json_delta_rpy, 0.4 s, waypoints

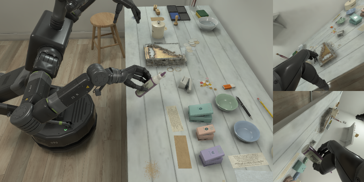R 612 -402 871, 87 -32 -38, 29 95 -15, 31, tips 15 23 124, 20 69 126, 4 69 125, -13 66 121, -28 65 109. L 536 -51 989, 0 0 -100, -100 0 0, 96, tips 15 12 123, 21 -106 124, 4 -106 125, -13 -107 122, -28 -104 102. Camera 536 -1036 1503, 4 69 -72, 100 -5 0

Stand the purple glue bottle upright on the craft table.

{"right": {"position": {"x": -16.3, "y": -17.5, "z": -10.2}, "rotation": {"roll": -3.0, "pitch": -17.9, "yaw": 1.1}, "grip": 0.16, "thumb": {"thumb_x": 0.0, "thumb_y": 23.6, "thumb_z": -7.1}, "index": {"index_x": -0.1, "index_y": -14.5, "index_z": -4.0}, "middle": {"middle_x": 0.4, "middle_y": -8.5, "middle_z": -3.0}, "ring": {"ring_x": 0.7, "ring_y": -3.4, "ring_z": -0.8}, "little": {"little_x": 0.1, "little_y": -0.1, "little_z": 0.0}}, "left": {"position": {"x": -0.2, "y": 0.1, "z": 0.1}}}
